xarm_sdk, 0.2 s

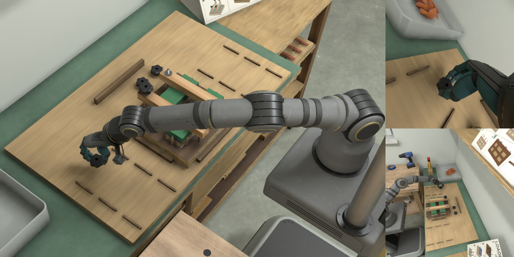R 575 386 68, 0 0 -100, 95 32 0, 27, tips 13 19 104, 18 59 105, 3 59 105. Base. Camera -111 1003 1326, 34 -53 -78, -80 -60 6
arm.set_servo_cartesian([575.1, 386.3, 68.4, -180.0, 0.2, 108.8])
arm.set_gripper_position(290)
arm.move_thumb(13.3, 18.7, 104.2)
arm.move_index(17.7, 58.7, 105.2)
arm.move_middle(2.8, 58.9, 105.4)
base.move(0.0, 0.0, 0.0)

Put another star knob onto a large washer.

arm.set_servo_cartesian([551.6, 353.6, 95.7, -180.0, 0.2, 114.8])
arm.set_gripper_position(134)
arm.move_thumb(16.1, 50.3, 92.1)
arm.move_index(17.0, 37.2, 97.3)
arm.move_middle(3.4, 46.5, 101.2)
